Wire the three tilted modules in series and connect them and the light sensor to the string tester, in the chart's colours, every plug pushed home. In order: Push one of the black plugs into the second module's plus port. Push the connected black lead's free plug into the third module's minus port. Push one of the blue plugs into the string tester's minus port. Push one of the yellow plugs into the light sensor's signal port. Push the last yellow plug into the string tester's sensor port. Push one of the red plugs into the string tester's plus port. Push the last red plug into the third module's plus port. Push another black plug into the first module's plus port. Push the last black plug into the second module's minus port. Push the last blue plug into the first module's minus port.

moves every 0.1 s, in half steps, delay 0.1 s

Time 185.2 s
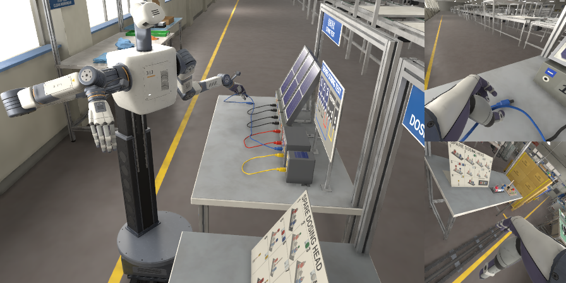C527 R412639518500600500540500408096t515488623i521606624m504606625r487607622l472604602e323616551 L559706819559579482472500404021t515478625i515428626m506457574r490460566l479461559e462671748

L526536500500484500500t500496500i500506500
L517534501502490501500t500496500i500506500
L506530500502494501500t500495500i500506500
L501520498t500495500i500506500
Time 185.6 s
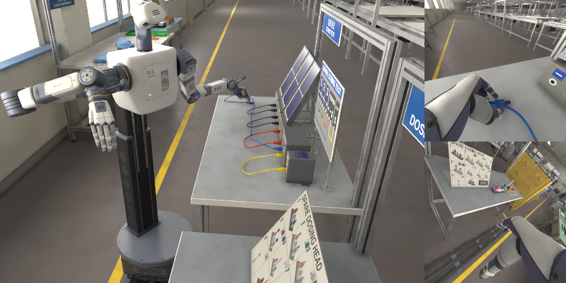C527 R412639518500600500540500408096t515488623i521606624m504606625r487607622l472604602e323616551 L565713819561579489483500402012t515473625i515434626m506457574r490460566l479461559e469675745

L498512499t500495500i500501500
Lt500495500
Lt500495498i501507498
Lt501484494i503519493m500500498r500500497l500500498
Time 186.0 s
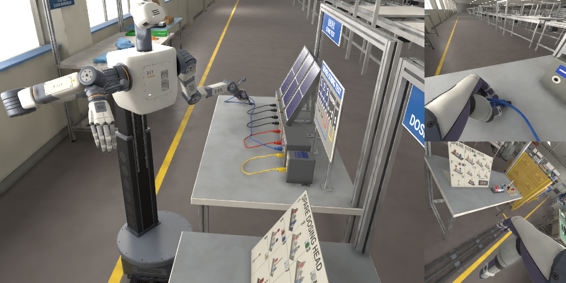C527 R412639518500600500540500408096t515488623i521606624m504606625r487607622l472604602e323616551 L565715819561579490484500401006t515468625i515438626m506457574r490460566l479461559e469676744

Lt503474489i506530488m500500497
Lt503470487i506530485m500500497r500500497l501500497
Lm500500497r500500497
Li506529486m500500497r500500497l501499498
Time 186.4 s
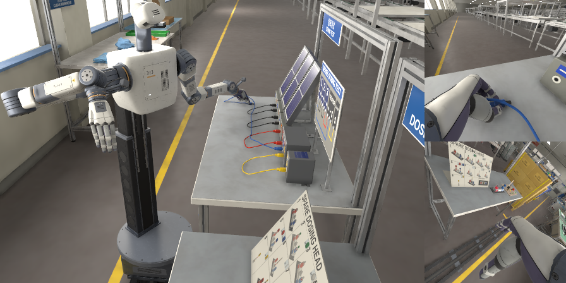C527 R412639518500600500540500408096t515488623i521606624m504606625r487607622l472604602e323616551 L565715819561579490484500401003t515467624i516442625m506457571r490460564l479461557e469676744

Lm500500497r500500497l500500498
L500494500m500500497r500500497l500500498
L497482501
L496464500t504469487i506530485m500500497r500499497l500499498
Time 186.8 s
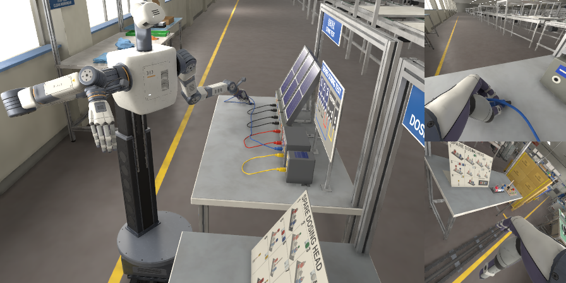C527 R412639518500600500540500408096t515488623i521606624m504606625r487607622l472604602e323616551 L565715819561579490484500401003t515466624i516442625m507456568r490460560l479460555e469676744

L496444500
L503426497500498500500
L518410494500494500500m500499498r499499498l500499498
L547422487500492500500
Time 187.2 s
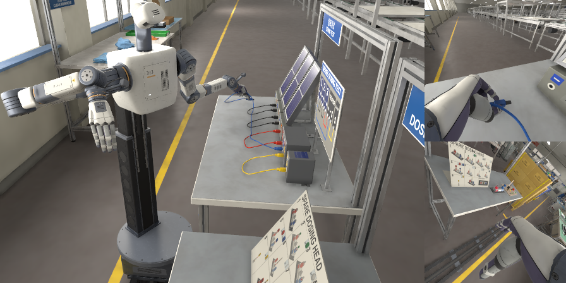C527 R412639518500600500540500408096t515488623i521606624m504606625r487607622l472604602e323616551 L564705819561579491484500401003t515466624i516442625m507456565r491459558l479459553e468674745

L583460479498490499500e565488506
L606502475500490500500i506531485m500499499r500498499
L608530480500490500500
L595540486
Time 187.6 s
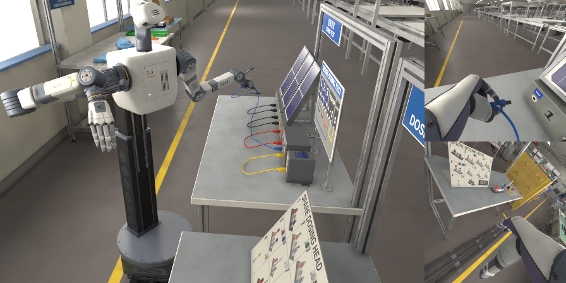C527 R412639518500600500540500408096t515488623i521606624m504606625r487607622l472604602e323616551 L578696816562579494491500400003t515466624i516442625m507455564r490458556l478459551e478672746

L576536489
L555526493500498500500
L538516497
L522510499
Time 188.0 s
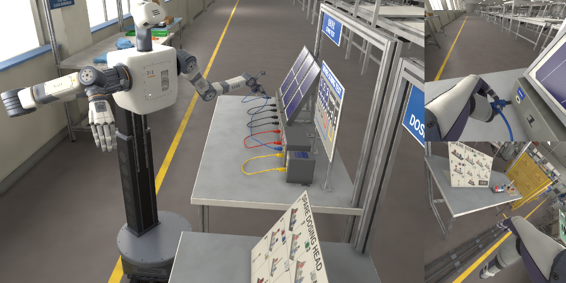C527 R412639518500600500540500408096t515488623i521606624m504606625r487607622l472604602e323616551 L594703813562579496493500400003t515466624i516442626m507455563r490457556l478459551e493670743

hold
L503502499
hold
hold
L503500499500490500500
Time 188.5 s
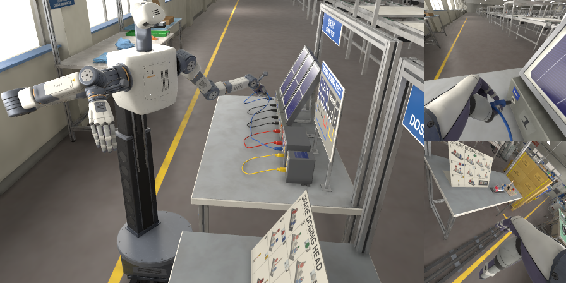C527 R412639518500600500540500408096t515488623i521606624m504606625r487607622l472604602e323616551 L597704813562579496494500400003t515466624i516442626m507455563r490457556l478459551e497668743

L506502500500480500500
L511502500500482500500
L513502499
L513504501
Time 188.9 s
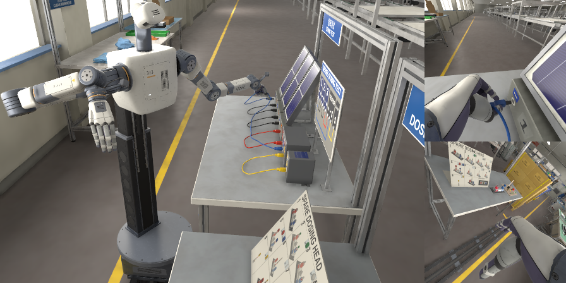C527 R412639518500600500540500408096t515488623i521606624m504606625r487607622l472604602e323616551 L598704813562578501503500400003t515466624i516442626m507455563r490457556l478459551e499669741

L510506502
L507510505
L507508503
L506502500
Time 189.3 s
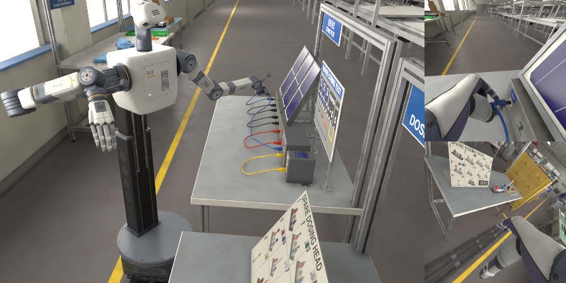C527 R412639518500600500540500408096t515488623i521606624m504606625r487607622l472604602e323616551 L600706814562579502504500400003t515466624i516442626m507455563r490457556l478459551e502667740

L508496497
hold
L504500500
hold
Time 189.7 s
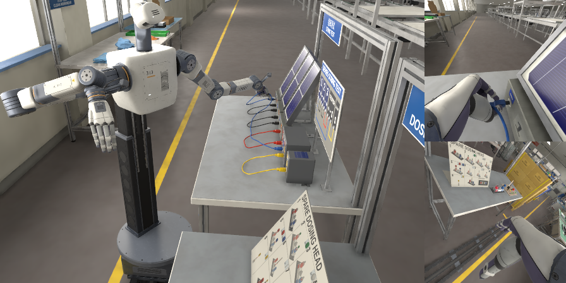C527 R412639518500600500540500408096t515488623i521606624m504606625r487607622l472604602e323616551 L601706814562579502504500400003t515466624i516442626m507455563r490457556l478459551e503667740

hold
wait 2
L503500499
L509500495t504468485i506532483
L515500491
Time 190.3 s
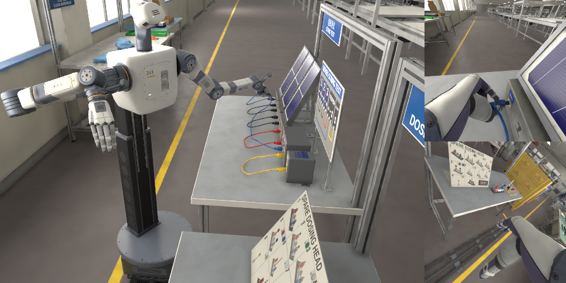C527 R412639518500600500540500408096t515488623i521606624m504606625r487607622l472604602e323616551 L601705814562579502504500400003t515466624i516442626m507455563r490457556l478459551e503667740

L521500487
L521500485
L524500484
L526500485
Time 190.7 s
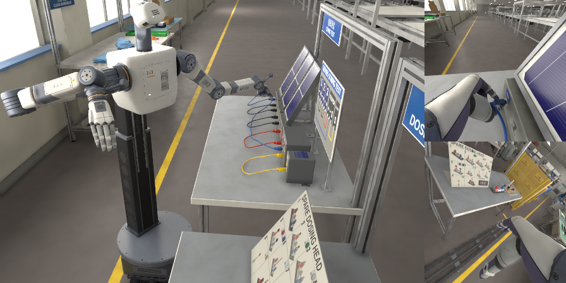C527 R412638518500600500540500408096t515488623i521606624m504606625r487607622l472604602e323616551 L603705812562579502504500400002t514465624i516441626m507455563r490457556l478459551e505666740

L527502483
L527502483
L524502484t507473488i507538482
hold
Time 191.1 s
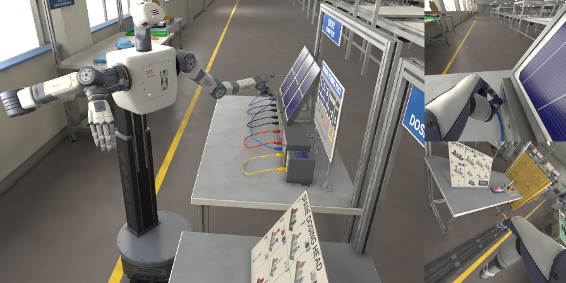C527 R412638518500600500540500408096t515488623i521606624m504606625r487607622l472604602e323616551 L605705811561579503505500400000t510460622i516436627m507455563r490457556l478459551e507665739

L519500486
hold
L518502488
hold
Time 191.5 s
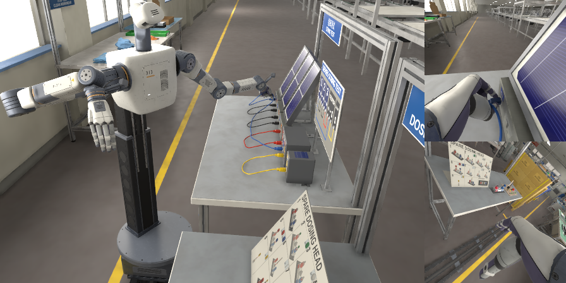C527 R411638518500600500540500408096t515488623i521606624m504606625r487607622l472604602e323616551 L606705811561579503505500400000t508457621i515434627m507455563r490457556l478459551e508665738

hold
L509500495
L500498500
L495498502
L494498504
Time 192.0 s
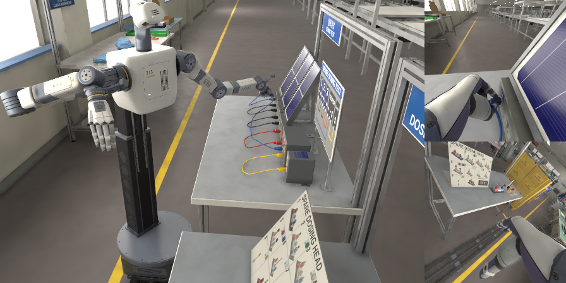C527 R411638518500600500540500408096t515488623i521606624m504606625r487607622l472604602e323616551 L605705811562579503505500400000t509458622i515435627m507455563r490457556l478459551e507665739

L495498502
hold
Lt508473487i507540481
hold
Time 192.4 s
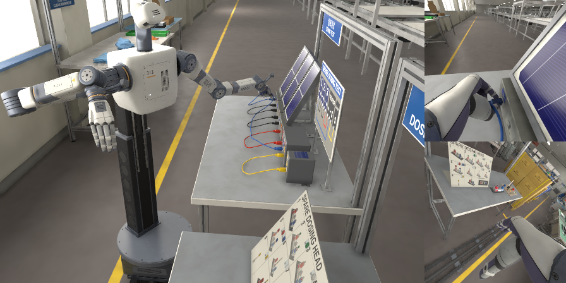C527 R412638518500600500539500408096t515488623i521606624m504606625r487607622l472604602e323616551 L605705812562579502504500400000t510460623i516437627m507455563r490457556l478459551e506665739

hold
L496498500t507476489i506536483m500501500r500500501
L494498500t506491496i503520492m500500502r500500503l500501501
Lt505508501i500501498m500501506r500502507l501502505
L492494499t504514501i499493498m500501507r500503508l501502508
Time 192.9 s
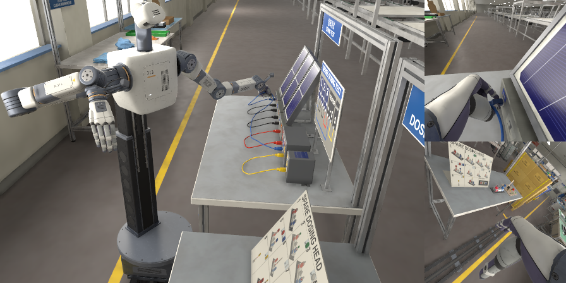C527 R412638518500600500540500408096t515488623i521606624m504606625r487607622l472604602e323616551 L604705812562579502504500400002t512463623i517438627m507455564r490457557l478459552e506666739

L487486499t503514501i498492498m499500506r500502506
L481478499t501510501i498492499m499499504r500501503
L473468497t500503500i499497500m500500502r500500502e467512512
L466458499m500500502l500500501
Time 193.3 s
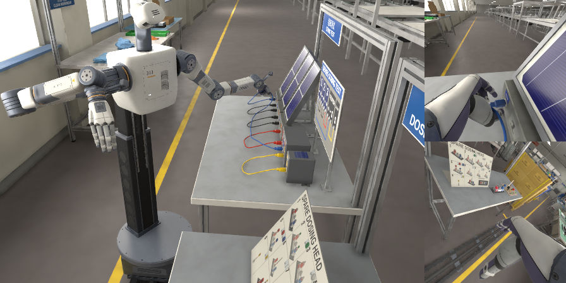C527 R412639517500600500540500408096t515488623i521606624m504606625r487607622l472604602e323616551 L602702812562579502504500400020t515477624i515429625m506455571r490460565l479461559e504667740

L457442499i500502500
L449434498m500500502
L451434497i500501500
L458446497m500501501
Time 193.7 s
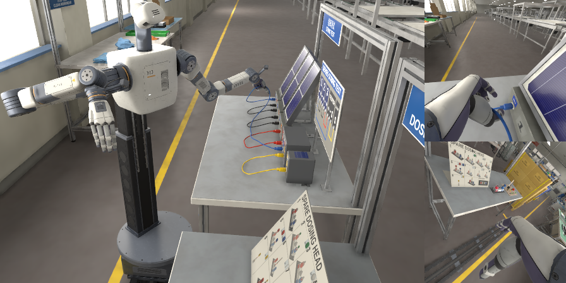C527 R412639518500600500540500408096t515488623i521606624m504606625r487607622l472604602e323616551 L593691811562579502504500400019t515476624i515430625m506456573r490460566l479461560e495670742

L470460498
L481474499
hold
L497496501
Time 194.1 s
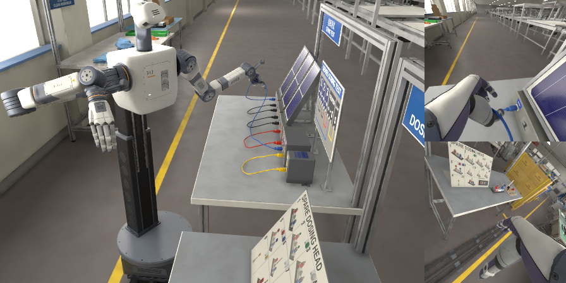C527 R412639518500600500540500408096t515488623i521606624m504606625r487607622l472604602e323616551 L587683811562579502504500400018t515476624i515430625m506457574r490460566l479461560e490671743

hold
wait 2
L491498501t500513500i500487500
L480494502t500517500i500483500
L462488503
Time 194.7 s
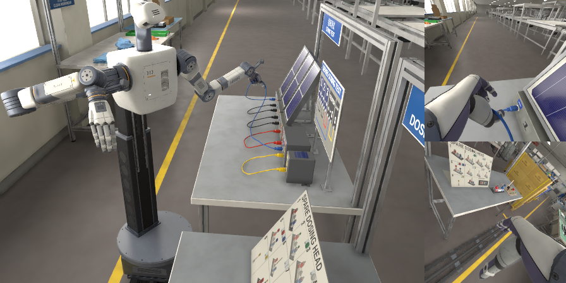C527 R412639518500600500540500408096t515488623i521606624m504606625r487607622l472604602e323616551 L586683811562579502504500400027t515482624i515424625m506457574r490460566l479461560e490671743

L448484504t500509500
L434480507t500505500e449512507
L427480508
L430480507
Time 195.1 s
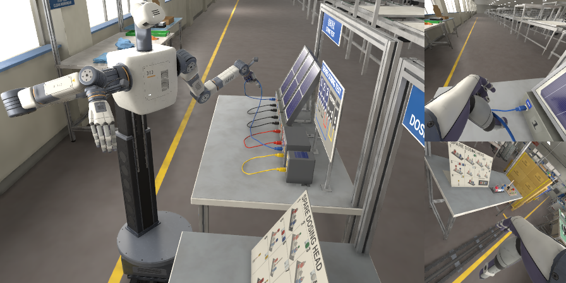C527 R412639518500600500540500408096t515488623i521606624m504606625r487607622l472604602e323616551 L576680812562579502504500400045t515495624i515414625m506457574r490460566l479461560e483673744

L439482507
L456486506t500499500
L471490503
L487496501
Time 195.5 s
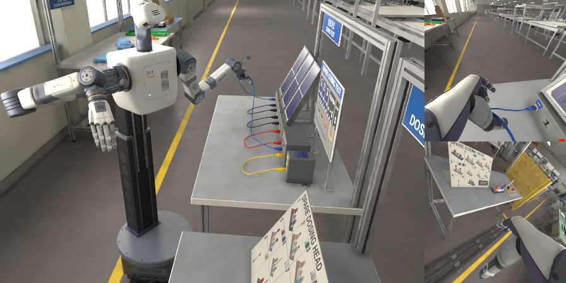C527 R412639518500600500540500408096t515488623i521606624m504606625r487607622l472604602e323616551 L565677814562579502504500400045t515495624i515414625m506457574r490460566l479461560e475675744

Lt500498500l500500499
hold
L500500500
hold
L498506499498502504500t500505500i500495500
L494518498497504512500t500506500
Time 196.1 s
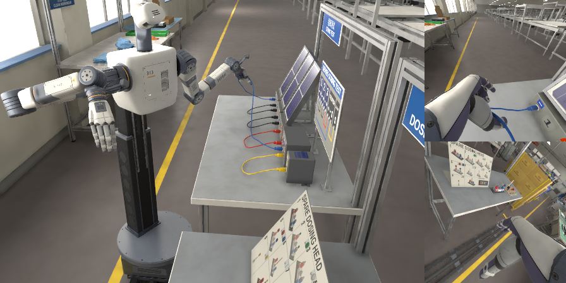C527 R412639518500600500540500408096t515488623i521606624m504606625r487607622l472604602e323616551 L564676814562579502504500400044t515493624i515414625m506457574r490460566l479461559e473675744

L492530494493506521500t500507500
L490536493492508529500
L490540493490508535500t500501500l501500500
L490542493489508537500t500499500
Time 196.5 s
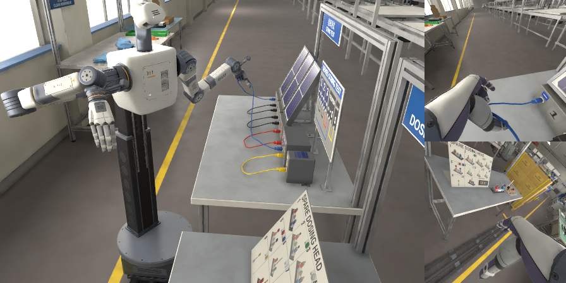C527 R412639518500600500540500408096t515488623i521606624m504606625r487607622l472604602e323616551 L562681812552585497500496400053t515500624i515409625m506457574r490460566l479461559e473674746

L489544491487508536500t500498500
L489544491487508536500e514470523
L488544493489506537500
L490544493489506537500
